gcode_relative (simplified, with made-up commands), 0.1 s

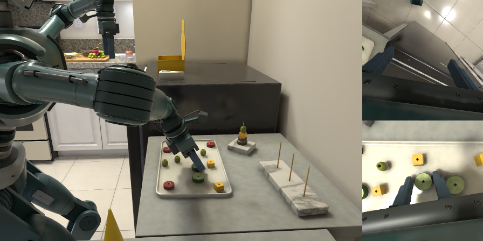R 485 -252 26, 49 -6 -87, -13 -99 0, 41. L 329 229 308, 0 0 -100, 0 100 0, 110. Base. Camera 151 -891 430, 38 86 -35, 92 -40 0

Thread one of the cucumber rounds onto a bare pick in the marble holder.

T1 G91 G1 X0.1 Y0.0 Z-0.5
